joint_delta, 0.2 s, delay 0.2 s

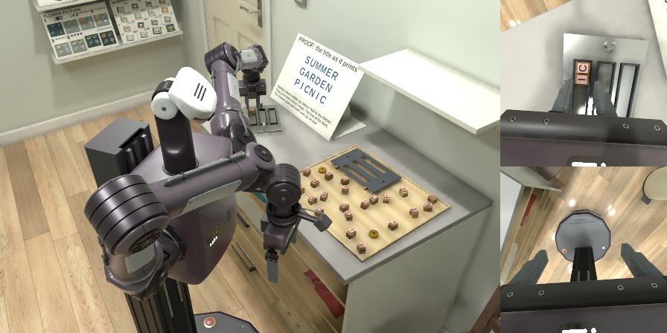R joints 160 21 -114 125 -51 54 -160, 306 -30 229, 0 0 -100, 0 -100 0, 110. L joints 48 131 -110 61 -42 36 -26, -134 815 62, -10 21 -97, 90 44 0, 30. Torso joints 625. Base. Camera 531 -653 1004, -34 71 -62, 92 39 -4

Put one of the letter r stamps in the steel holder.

L442572627694481408529500 B500500500
